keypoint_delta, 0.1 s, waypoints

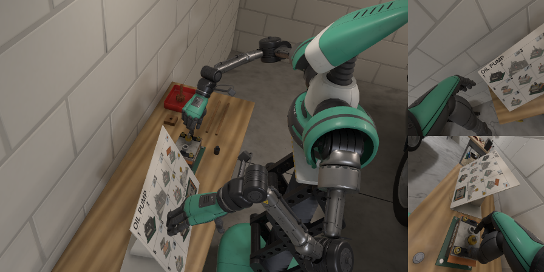R 72 996 1138, -1 100 -1, -49 -2 -87, 17, tips 15 24 124, 15 70 125, 7 43 74, -10 40 66, -21 39 60. L 67 790 553, 0 100 0, 100 0 -9, 96, tips 15 12 123, 21 -106 124, 4 -106 125, -13 -107 122, -28 -104 102. Base. Camera 1132, 7 67 74, 99 -11 0

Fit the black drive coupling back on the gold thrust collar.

R542523508500500498508501504t501505499i501495499m500500499r500500499l500500499 L501499501500500499500500499 B500500500
